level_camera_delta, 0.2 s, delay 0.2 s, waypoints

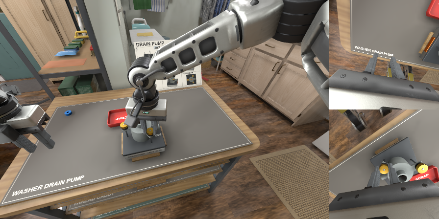R -49 342 273, 0 100 0, -100 0 6, 23. L -345 310 194, 0 100 0, 97 0 25, 36. Base. Camera 467, 0 67 74, 100 0 0

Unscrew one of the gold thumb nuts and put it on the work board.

R500500500500396500477 L500501499500501500500 B499500500
